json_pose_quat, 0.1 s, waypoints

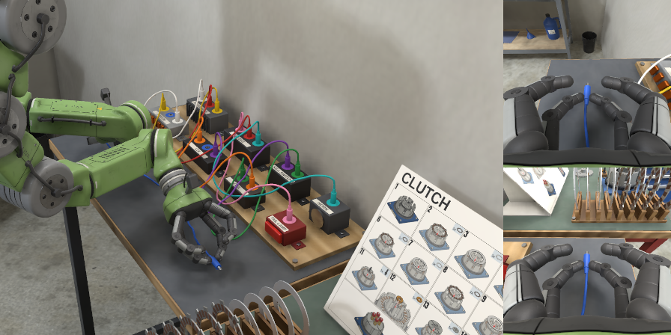R 347 -301 59, 4 -87 -50, -100 -4 0, 36, tips 18 -26 131, 18 26 130, -18 9 143, -18 -12 145. L 351 272 57, 4 87 -50, 100 -5 0, 36, tips 18 26 131, 18 -26 130, -18 -11 145, -18 11 144. Base. Camera -161 -1246 904, 45 72 -52, 85 -53 1
{"right": {"position": [0.347, -0.301, 0.059], "rotation": [0.346, 0.624, -0.600, 0.361], "gripper": 0.036, "thumb": [0.018, -0.026, 0.131], "index": [0.018, 0.026, 0.130], "middle": [-0.018, 0.009, 0.143], "ring": [-0.018, -0.012, 0.145]}, "left": {"position": [0.351, 0.272, 0.057], "rotation": [0.345, -0.629, -0.595, -0.362], "gripper": 0.036, "thumb": [0.018, 0.026, 0.131], "index": [0.018, -0.026, 0.130], "middle": [-0.018, -0.011, 0.145], "ring": [-0.018, 0.011, 0.144]}, "base": [0.000, 0.000, 0.000]}

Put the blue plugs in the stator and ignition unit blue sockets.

{"right": {"position": [0.335, -0.296, 0.074], "rotation": [0.323, 0.637, -0.616, 0.333], "thumb": [0.018, -0.026, 0.130], "index": [0.018, 0.026, 0.131], "middle": [-0.018, -0.007, 0.135], "ring": [-0.018, 0.005, 0.137]}, "left": {"position": [0.337, 0.268, 0.073], "rotation": [0.321, -0.644, -0.609, -0.334], "gripper": 0.037, "middle": [-0.018, 0.001, 0.140], "ring": [-0.018, -0.001, 0.138]}, "base": [0.000, 0.000, 0.001]}
